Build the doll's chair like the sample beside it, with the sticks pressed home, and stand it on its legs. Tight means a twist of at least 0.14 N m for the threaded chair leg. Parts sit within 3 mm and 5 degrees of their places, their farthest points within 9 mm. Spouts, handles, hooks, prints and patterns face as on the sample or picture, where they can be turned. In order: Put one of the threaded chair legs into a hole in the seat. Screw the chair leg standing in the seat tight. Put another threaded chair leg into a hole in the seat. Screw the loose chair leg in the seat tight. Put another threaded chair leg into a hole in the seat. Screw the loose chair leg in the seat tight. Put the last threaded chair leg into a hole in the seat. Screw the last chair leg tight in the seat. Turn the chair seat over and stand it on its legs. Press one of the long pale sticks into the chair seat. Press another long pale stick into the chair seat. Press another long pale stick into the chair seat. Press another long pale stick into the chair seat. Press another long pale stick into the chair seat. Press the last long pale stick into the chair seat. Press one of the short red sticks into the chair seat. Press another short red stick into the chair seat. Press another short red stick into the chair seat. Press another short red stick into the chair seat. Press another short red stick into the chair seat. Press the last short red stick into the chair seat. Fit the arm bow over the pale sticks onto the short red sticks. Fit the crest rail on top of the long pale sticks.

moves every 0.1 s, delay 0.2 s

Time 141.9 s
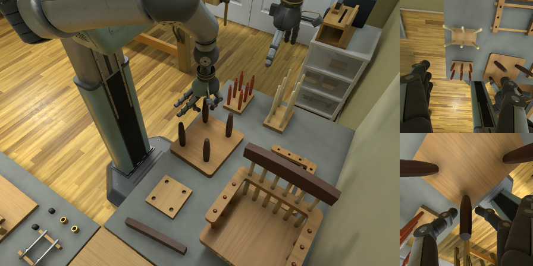C552 R512680419500600500404500471032t500474645i523600632m500524647r477603629e495556369 L569628436499600500447500415126t500576645i523426647m500426647r477426647e552534505

R499501500500449499500e500503498
R499501500500449499500e501504500
R499501500500448499500e501508498
R499501500500454499500t500503500m500497500e500505497
R499501499500474500500t500506500m500494500
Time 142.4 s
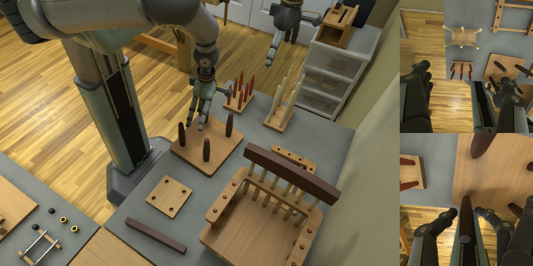C552 R512681419500600501471500404032t500474645i523603629m500524647r477603629e495557369 L569628436499600500447500415126t500576645i523426647m500426647r477426647e552534505

Rt500509500m500491500
Rt500505500m500495500
Rt500499500m500494500
Rt500509496i500498501m500486494r500499501
Rt500522490i500494505m500468483r500496503
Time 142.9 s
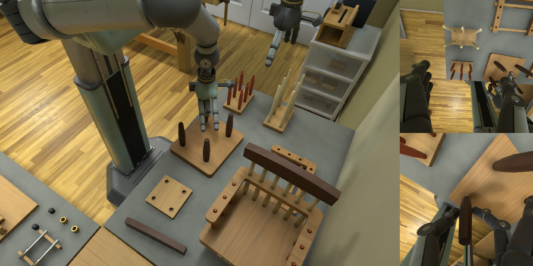C552 R512682419500600501513501401021t500479646i523603629m500518647r477603629e495558368 L569628436499600500447500415126t500576645i523426647m500426647r477426647e552534505

R498500500500506500500t500533482i500494505m500456469r500493506
R498500500500526500500t500534482i500494505m500456469r500494505
R498500500500544500500i500494505r500494505
R497500500500551500500i500493505r500494505
R497500500500551500500t500532483i500493504r500494504
R497500500500552500500i500493504
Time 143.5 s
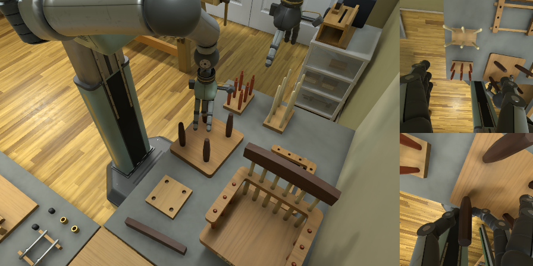C552 R512682419500600500486500401017t500481644i523596635m500515646r477596635e495561366 L569628436499600500447500415126t500576645i523426647m500426647r477426647e552534505

R497501500500552500500i500493504r500496502e499514492
R497501500501552500500i500493504r500495503
R497501500501551501500i500493504r500494503
R498501500500551501500i500494503r500494503
R498501500500552500500e499513497
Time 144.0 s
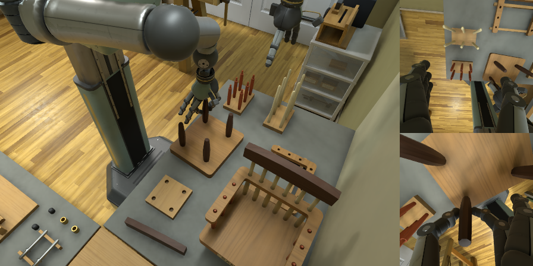C552 R512682419501600500406501465017t500481644i523584642m500515646r477587640e494569361 L569628436499600500447500415126t500576645i523426647m500426647r477426647e552534505

R497501500500552500500r500495502
R498501500500552500500
R498501500500551501500
R498501500501552501500
R498501500500552500500e499506498
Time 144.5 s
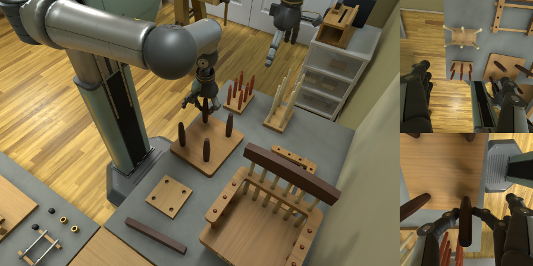C552 R512682419500600499419501558017t500481644i523578645m500516646r477579644e494577358 L569628436499600500447500415126t500576645i523426647m500426647r477426647e552534505

R498501501500552500500e501498502
R498501501500552500500
R499501500500552500500e500500500
R499501500501551500500e501497501
R499501500500552500500
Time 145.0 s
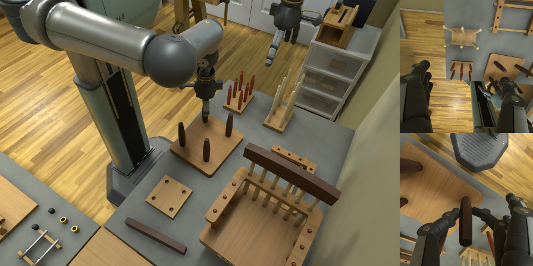C552 R512682420500600499504501600017t500481644i523578645m500516646r477579644e493581357 L569628436499600500447500415126t500576645i523426647m500426647r477426647e552534505

R499501500500552501500e500500500
R499501500501552501500e500499500
R499501499500551500500
R499501499500546500500t500522491m500468483
R499500499500526500500t500505498m500491497
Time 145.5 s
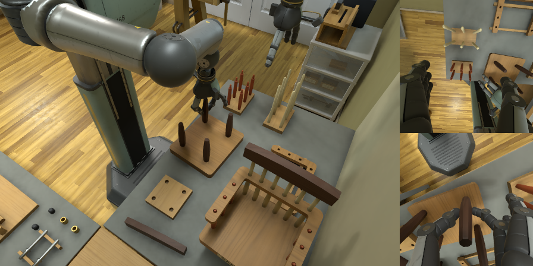C552 R512682420499600500585501553017t500481644i523578645m500516646r477579644e493581357 L569628436499600500447500415126t500576645i523426647m500426647r477426647e552534505

Rt500499500m500500501
R499500500m500499500
Rm500500499
Rt500499500m500500499
Rt500497500m500503500
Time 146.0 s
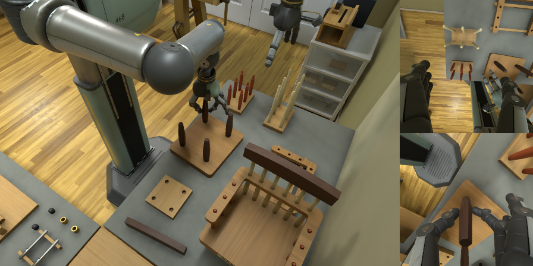C552 R512683420499600500599501512021t500479644i523578645m500518647r477579644e492584356 L569628436499600500447500415126t500576645i523426647m500426647r477426647e552534505

Rt500494500i500510495m500506500r500510495
Rt500494500i500515491m500506500r500516491
R499499500500490499500t500497500i500518488m500503500r500516490
R499499500500470499500t500500501i500513491r500513491e502491503
R498499500500454500500i500509493r500509493
R498499500500449500500t500501500i500506495r500506495
R498499500500448500500t500501500e503485504
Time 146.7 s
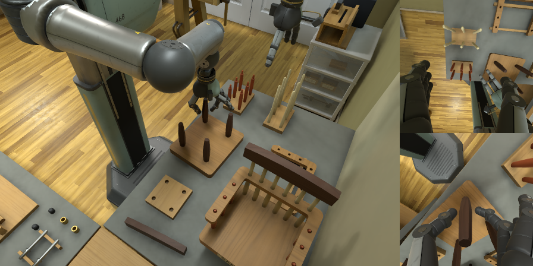C552 R513683420500600500597500525033t500473644i523594636m500524646r477594636e493582357 L569628436499600500447500415126t500576645i523426647m500426647r477426647e552534505

R498499500500449499500r500502498
R498499500500449499500
R498498500500449500500e502486506
R498499499500449500500
R498499499500449499500
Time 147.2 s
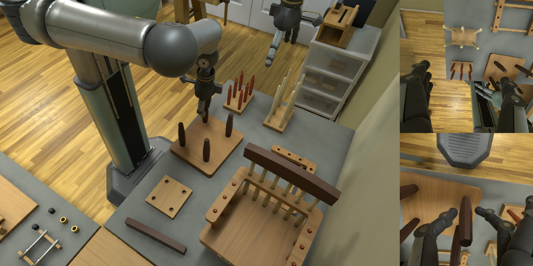C552 R512682420500600500525500597032t500474645i523602629m500524646r477602629e494575359 L569628436499600500447500415126t500576645i523426647m500426647r477426647e552534505

R498499500500449499500e502484509
R498499500500449500500
R499499499500449500500
R499499499500448499500
R499499499500448499500e501485510
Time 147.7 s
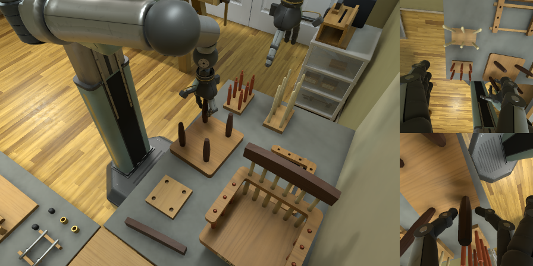C552 R512682420500600500442500581032t500474645i523602629m500524646r477602629e495566363 L569628435499600500447500415126t500576645i523426647m500426647r477426647e552534505

R499499499500448499500
R499499500500448499500
R498499500500449500500e500496503
R499499499499449500500
R499500499500448499500e500502498
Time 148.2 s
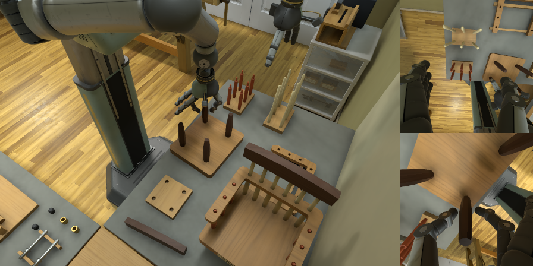C552 R512682419500600500401500486032t500474645i523602629m500524646r477602629e495559368 L569628436499600500447500415126t500576645i523426647m500426647r477426647e552534505

R499499499500448499500e500503498
R499499499500449499500e500505498
R499499500500449500500
R499499500500449500500e500500500
R499499500500458499500t500503500m500497500e500504498
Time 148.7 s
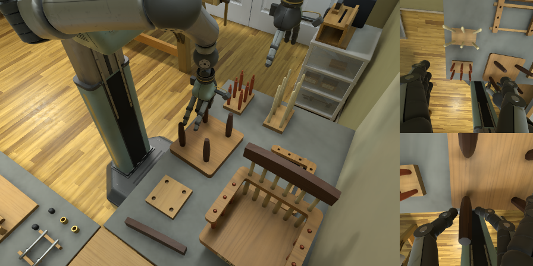C552 R512682419500600500456500410032t500474645i523602629m500524646r477602629e495558368 L569628436499600500447500415126t500576645i523426647m500426647r477426647e552534505

R499500500500479499500t500507500m500494500
R498500500500494500500t500510500m500491500
Rt500503499m500496499
Rt500512495i500497503m500482492r500497503
Rt500523488i500495504m500465480r500495504
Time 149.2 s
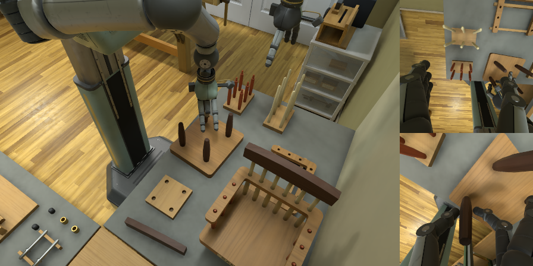C552 R512682419500600500513500401022t500479645i523602629m500519647r477602629e496558368 L569628436499600500447500415126t500576645i523426647m500426647r477426647e552534505

Rt500531482i500494505m500456470r500494505
R499499499500510500500t500530483i500494505m500457471r500494505
R499499499500531500500t500531483i500494505m500457471r500494505
R498499499500546500500i500493505r500493505
R498500499500552500500i500493504r500493504
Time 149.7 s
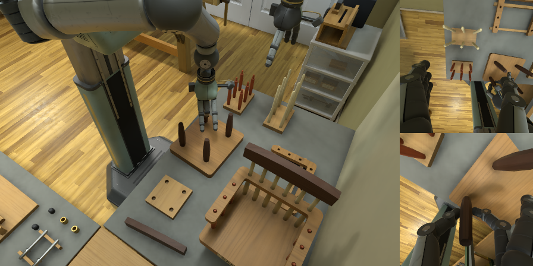C552 R512682419499600500507500400017t500482644i523596634m500516645r477597634e496559368 L569628436499600500447500415126t500576645i523426647m500426647r477426647e552534505

R498500499500552500500i500493504r500493504
R498500499500552500500i500493504r500493504
R498501500500552500500i500493504r500493504e498514491
R498501500501552500500i500493504r500493504
R498501500501551500500r500494503
